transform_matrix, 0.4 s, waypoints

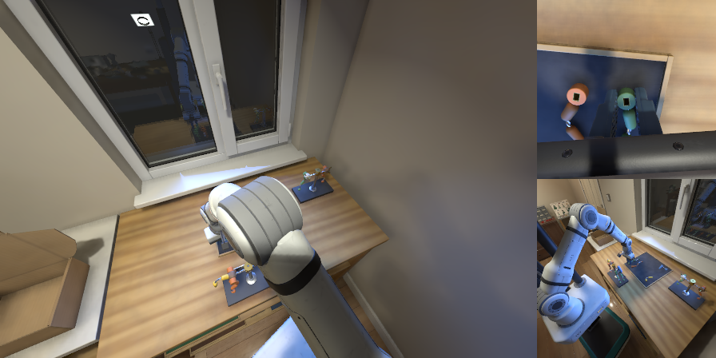R 31 572 824, -1 0 -100, -99 15 1, 18. Base. Head 52 47. Camera -27 213 1547, 42 53 -73, 78 -62 0
matrix: -0.152 -0.988 -0.007 0.031 -0.988 0.152 0.001 0.572 0.000 0.008 -1.000 0.824; gripper: 0.018
base: 0.000 0.000 0.000
head: 0.900 0.822

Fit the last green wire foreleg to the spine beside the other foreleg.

matrix: -0.419 -0.895 -0.156 0.068 -0.905 0.425 -0.005 0.564 0.070 0.139 -0.988 0.887; gripper: 0.000
head: 0.899 0.822
